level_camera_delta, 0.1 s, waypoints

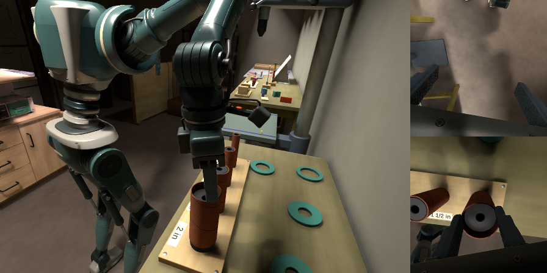R 24 244 313, 14 99 0, 4 -1 -100, 46. L -259 167 1060, 0 100 0, -81 0 59, 110. Base. Camera 408, 2 43 90, 100 -6 0

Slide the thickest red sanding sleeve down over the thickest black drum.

R502528500501500500499 L501500500500500500500 B500500500
